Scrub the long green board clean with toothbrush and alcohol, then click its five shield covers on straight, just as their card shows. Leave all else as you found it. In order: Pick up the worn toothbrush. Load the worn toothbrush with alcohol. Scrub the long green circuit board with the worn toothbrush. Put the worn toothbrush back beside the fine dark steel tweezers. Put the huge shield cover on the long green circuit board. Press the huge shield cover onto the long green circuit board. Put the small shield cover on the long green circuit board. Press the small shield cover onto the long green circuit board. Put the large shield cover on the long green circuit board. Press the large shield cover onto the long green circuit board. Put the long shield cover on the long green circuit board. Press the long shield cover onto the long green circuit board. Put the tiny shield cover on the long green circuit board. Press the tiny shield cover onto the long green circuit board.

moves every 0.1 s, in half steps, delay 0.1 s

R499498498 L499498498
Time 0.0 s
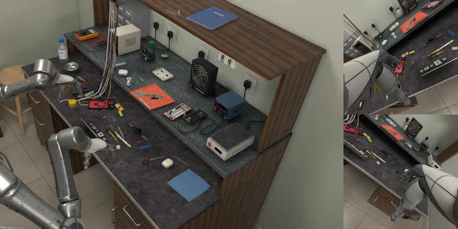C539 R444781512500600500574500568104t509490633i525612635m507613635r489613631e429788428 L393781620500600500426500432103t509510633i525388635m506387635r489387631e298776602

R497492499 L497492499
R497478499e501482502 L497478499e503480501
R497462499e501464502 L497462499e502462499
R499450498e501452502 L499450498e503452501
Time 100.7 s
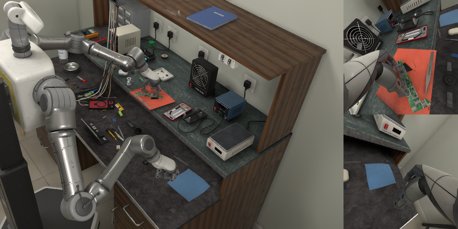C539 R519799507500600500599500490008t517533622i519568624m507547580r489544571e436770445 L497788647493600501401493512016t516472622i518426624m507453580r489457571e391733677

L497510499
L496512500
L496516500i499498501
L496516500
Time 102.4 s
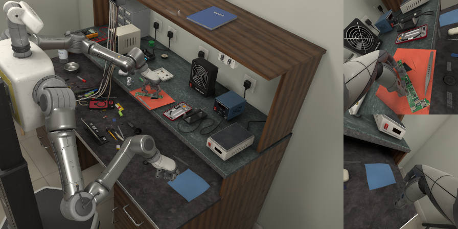C539 R519799507500600500599500490008t517533622i519568624m507547580r489544571e436770445 L497787647493600501401493512013t516470622i518428625m507453580r489457571e391732678

L473444460516542501500t500498500i500501499
L462456442521560502500t500497499i500504498m500500499r500500499
L456474434523572502500t500499500i500501500m500500501r500500501
L453484431526576503500i500501500m500500501r500500501
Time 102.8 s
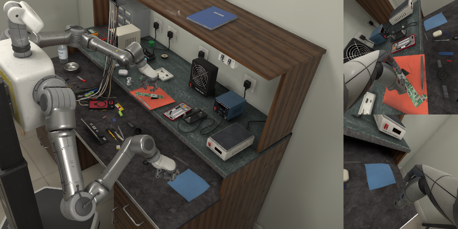C539 R519799507500600500599500490008t517533622i519568624m507547580r489544571e436770445 L492777641495599512408491537006t517466622i518434623m507453580r489457571e391725680

L451488432526576503500t500497499i500503499m500500498r500500498
L445494437522578505500t500496499m500500496r500500497
L438504447520578506500t500501500i500499500m500500501r500500501
L428518463519578507500t500501501i500498501r500500502e499470507
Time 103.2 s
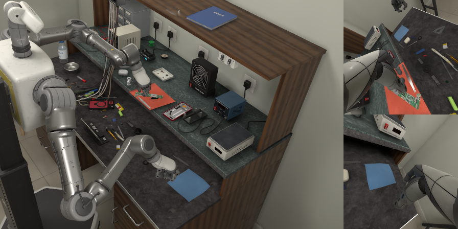C539 R519799507500600500599500490008t517533622i519568624m507547580r489544571e436770445 L483775628505595531440478577001t518463621i519437623m507453578r489457570e394717681

L419530478516580506500
L411538488514580507500
L404544493513580509500
L404548498511580510500
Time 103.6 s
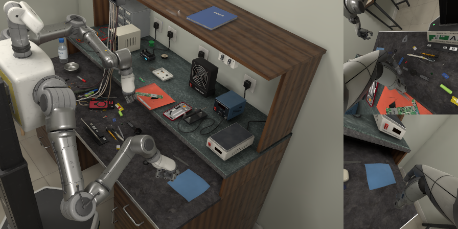C539 R519799507500600500599500490008t517533622i519568624m507547580r489544571e436770445 L468780622522591535491466593003t517464622i519435624m507453580r489457571e391713683

L404548498511580510500
L410546500512580512500
L416542499510580513500
L426536501508578516500
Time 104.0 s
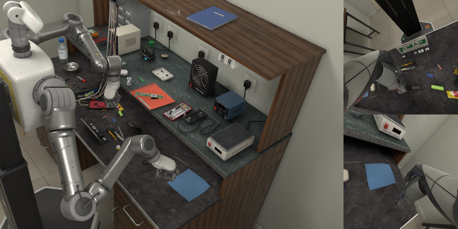C539 R519799507500600500599500490008t517533622i519568624m507547580r489544571e436770445 L450790621535590527545459579003t517464622i519435624m507453580r489457571e387713686

L435532503505578520500
L447526505504578522500
L456522505503578525500
L459520506502578528500
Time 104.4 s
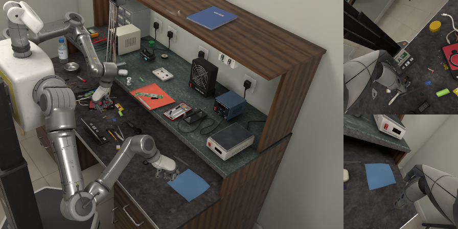C539 R519799507500600500599500490008t517533622i519568624m507547580r489544571e437770445 L436797621535593510585464540003t517464622i519435624m507453580r489457571e390711684

L460522503502576528500
L460522503502576528500
L460522503503578525500e546498466
L460522503503578525500
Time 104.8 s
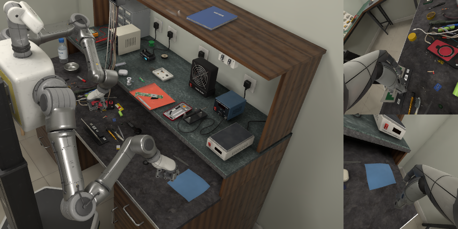C539 R519799507500600500599500490008t517533622i519568624m507547580r489544571e437770445 L428802622518598496597482487003t517464622i519435624m507453580r489457571e397711679

L461522501503576525500
L462530500503574525500
L465544501502568523500
L476560500502544514500
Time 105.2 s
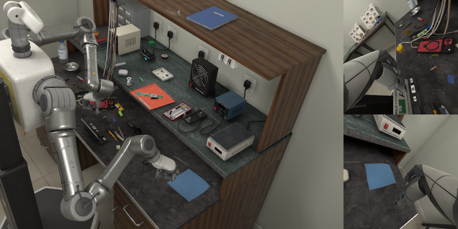C539 R519799507500600500599500490008t517533622i519568624m507547580r489544571e437770445 L419807622497600493578498437003t517464622i519435624m507453580r489457571e406712672

L487568500501520506500
L494556501
L496536500
L497516499
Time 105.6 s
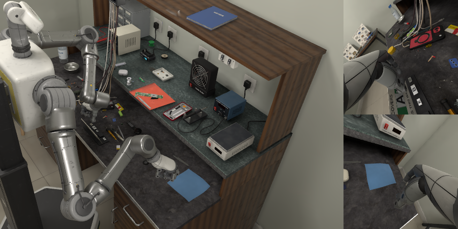C539 R519799507500600500599500490008t517533622i519568624m507547580r489544571e437770445 L416820622488599494563503422003t517464622i519435624m507453580r489457571e408721667

hold
hold
L498498501
hold
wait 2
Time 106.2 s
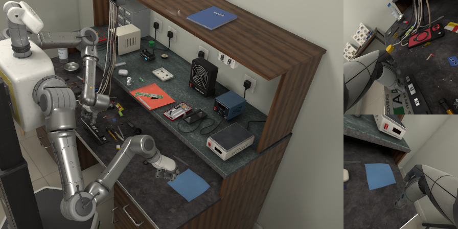C539 R519799507500600500599500490008t517533622i519568624m507547580r489544571e437770445 L416822622488599495563503422003t517464622i519435624m507453580r489457571e408723667

L498504501
L498510501
L498518501
L498524501
L497526499
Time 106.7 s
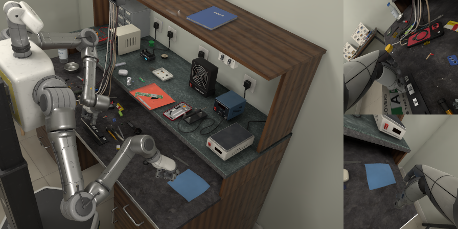C539 R519799507500600500599500490008t517533622i519568624m507547580r489544571e437770445 L416824622488599495563503422003t517464622i519435624m507453580r489457571e408724666

L497522499
L498514501
L498508501
hold
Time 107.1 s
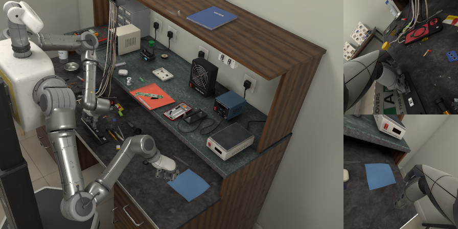C539 R519799507500600500599500490008t517533622i519568624m507547580r489544571e437770445 L416829622488599495563503423003t517464622i519435624m507453580r489457571e408727665

hold
hold
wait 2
Lt500498500i500503500
Lt500496500i500505500
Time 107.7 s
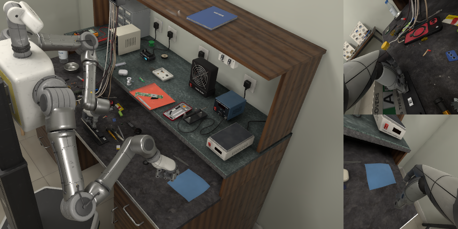C539 R519799507500600500599500490008t517533622i519568624m507547580r489544571e437770445 L416829622489599494563503422003t517463622i519435624m507453580r489457571e408728665

hold
Lt500499500i500502499m500500499
Lt500497499i501503498m500500497r500500497
Lm500500496
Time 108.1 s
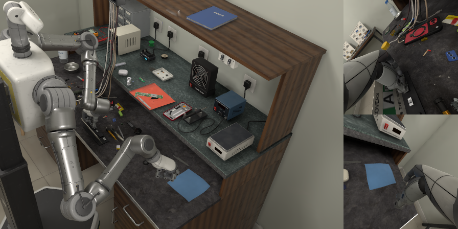C539 R519799507500600500599500490008t517533622i519568624m507547580r489544571e437770445 L416829622489599494563503422001t517463622i519437624m507453580r489457571e408728665

Lt500496499i500504499r500500497
Li500504499m500500497r500500497
Lm500500497r500500497
hold
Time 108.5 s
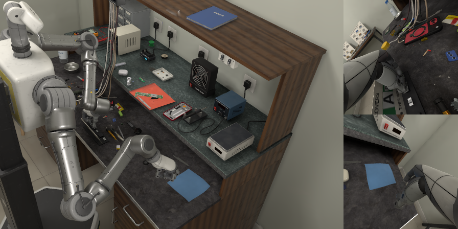C539 R519799507500600500599500490008t517533622i519568624m507547580r489544571e437770445 L416829622488599495563503422001t517463622i519437624m507453576r489456567e408728665

Lm500499497r500499498
hold
hold
L496496502
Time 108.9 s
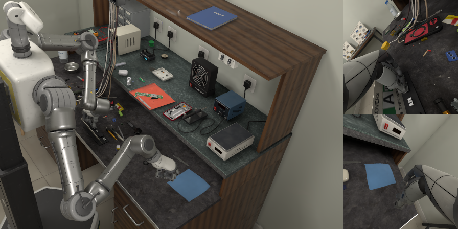C539 R519799507500600500599500490008t517533622i519568624m507547580r489544571e437770445 L416829622488599495563503422002t517463622i519437624m507452572r489456564e408728665

L496490502
L497478499
L497466499
L498446501
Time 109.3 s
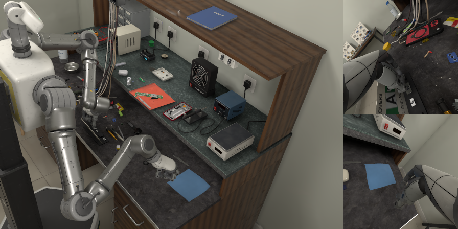C539 R519799507500600500599500490008t517533622i519568624m507547580r489544571e437770445 L416826622488599495563503422002t517463622i519437624m507452572r489456564e408726665

L500430500502496499500
L511424499501476493500
L522428499500452487500
L530446499501436482500
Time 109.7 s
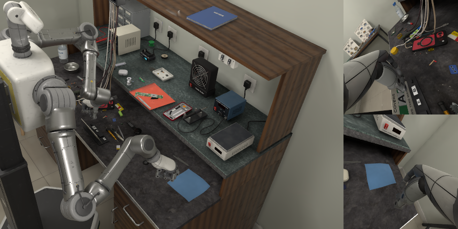C539 R519799507500600500599500490008t517533622i519568624m507547580r489544571e437770445 L418812622493600494572501430002t517463622i519437624m507452572r489456564e408717669

L532464498500428480500
L534474497500424480500
L534474497501424478500
L535474495501424478500e467492529
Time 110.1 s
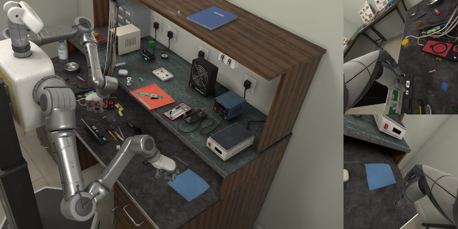C539 R519799507500600500599500490008t517533622i519568624m507547580r489544571e437770445 L426804622510599496596489475002t517463622i519437624m507452572r489456564e402712675

L535474495499424478500e468492526
L535476495499424478500e469496523
L535476495501424478500e467498524
L540474495501424478500e470500521
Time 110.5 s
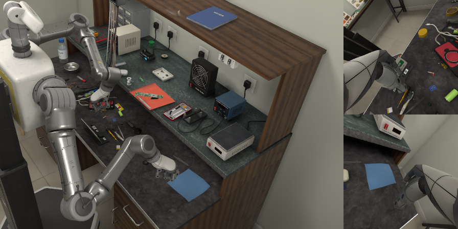C539 R519799507500600500599500490008t517533622i519568624m507547580r489544571e436770445 L434799621525597507592474528002t517463622i519437624m507452572r489456564e396711681

L544472495497424479500e474500516
L553468495496424482500e478502515
L562464496493424485500e486504509
L572460498489424490500e496502502
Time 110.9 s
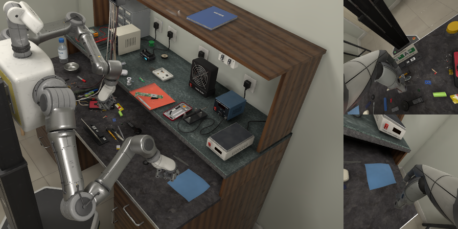C539 R519799507500600500599500490008t517533622i519568624m507547580r489544571e437770445 L445793620529593522560464571002t517463622i519437624m507452572r489456564e391711684

L581456500488422492500
L586454500486422493500
L587454502485424491500
L587454502485424491500
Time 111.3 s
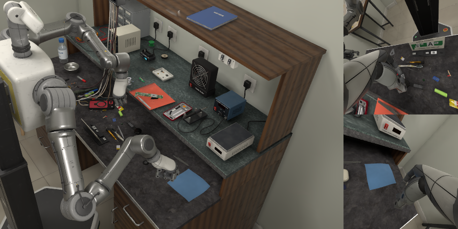C539 R519799507500600500599500490008t517533622i519568624m507547580r489544571e437770445 L462784620519594528511470595002t517463622i519437624m507452572r489456564e392710683

L586456504484424494500
L583462512483424492500
L578472521481424493500
L569484534480424494500
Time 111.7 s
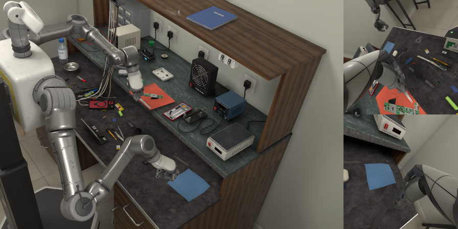C539 R519799507500600500599500490008t517533622i519568624m507547580r489544571e436770445 L480776622507597524458481589002t517463622i519437624m507452572r489456564e395712681

L561496547475424494500e493532499
L556504555475426494500
L555508561475426494500
L553512562473426495500
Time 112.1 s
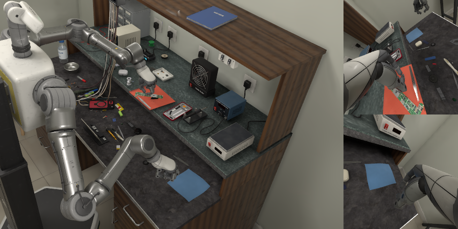C539 R519799507500600500599500490008t517533622i519568624m507547580r489544571e436770445 L493775631500600508417495556002t517463622i519437624m507452572r489456564e394717681

L550518561473428495500
L552532560480440494500
L551546558486454493500
L536548539492474497500t500496498r500499499
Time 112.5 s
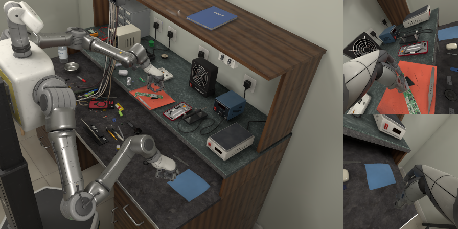C539 R519799507500600500599500490008t517533622i519568624m507547580r489544571e436770445 L504780643502600491401503513002t517463622i519437624m507452572r489456564e393727678

L515540517
L503526505
L497514499
L496506500t500496499
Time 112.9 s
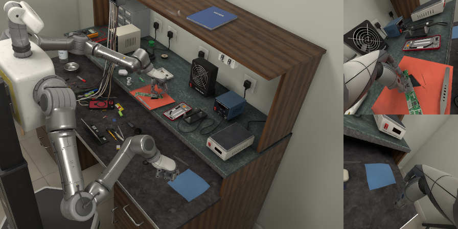C539 R519799507500600500599500490008t517533622i519568624m507547580r489544571e436770445 L508788647503599489400504505001t518462622i519437624m507452572r489455563e394733675

hold
hold
hold
hold
L498498501501498497500
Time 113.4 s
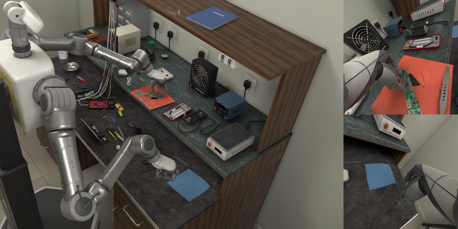C539 R519799507500600500599500490008t517533622i519568624m507547580r489544571e436770445 L508788647504599489400504505001t518462622i519437624m507452572r489455563e394734674

Lt500496499
L498500501t499496499
Lt499496499
L497502499t499496499
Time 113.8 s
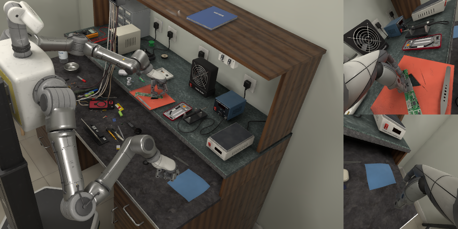C539 R519799507500600500599500490008t517533622i519568624m507547580r489544571e436770445 L508788647505599490400505504001t518462622i519437624m507452572r489455563e394735674

Lt499496499
Lt499496499i501505498
Lt499496499
Lt499496498
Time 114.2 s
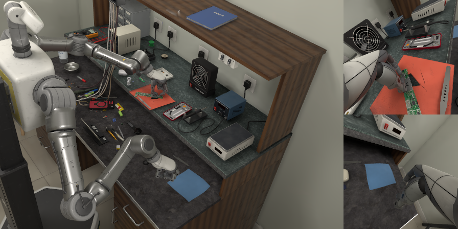C539 R519799507500600500599500490008t517533622i519568624m507547580r489544571e436770445 L508789647505599490400505504001t518462623i519437624m507452572r489455563e394735674

Lt500495498
Lt500495498
Lt500496499
Lt499496499
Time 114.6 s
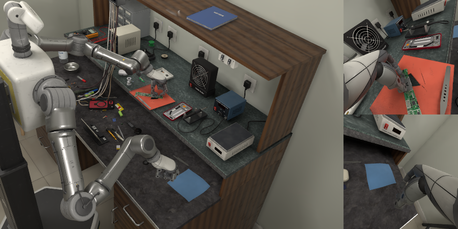C539 R519799507500600500599500490008t517533622i519568624m507547580r489544571e436770445 L508789647505599490400505504001t518462622i519437624m507452572r489455563e394735674

L496498502500498500500t499496499
L496498502500496500500t500495499
L496498500500492500500t500495498
L497500499500488500500t500495498
